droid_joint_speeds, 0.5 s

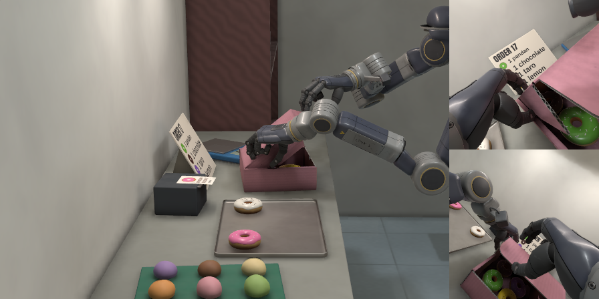R joints 42 58 -85 126 8 -66 55, 484 -22 201, 54 24 -81, 74 33 59, 48, tips 15 15 125, 24 79 125, 6 78 125, -10 40 66, -21 39 59. L joints -10 34 4 82 28 -63 -18, 625 28 90, 24 -36 -90, -84 39 -38, 41, tips 15 -22 124, 24 -78 126, 6 -77 125, -10 -41 59, -21 -40 54. Torso joints 522. Base. Camera 785 1883 618, -3 -97 -26, -100 4 -2

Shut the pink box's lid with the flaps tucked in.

[-0.19, 0.23, 0.26, -0.22, 0.46, -0.13, -0.11, 0.50, 0.000, 0.000, 0.000, 0.000, 0.000, 0.000, 0.000, 0.000, 0.000, 0.000, 0.000, 0.000, 0.000, 0.000, 0.000, 0.00, 0.00, 0.00, 0.00, 0.00, 0.00, 0.00, 0.73, 0.000, 0.000, 0.000, 0.000, 0.000, 0.000, 0.000, 0.000, 0.000, 0.000, 0.000, 0.000, -0.001, 0.000, 0.002, 0.000, 0.000, 0.000, 0.000]
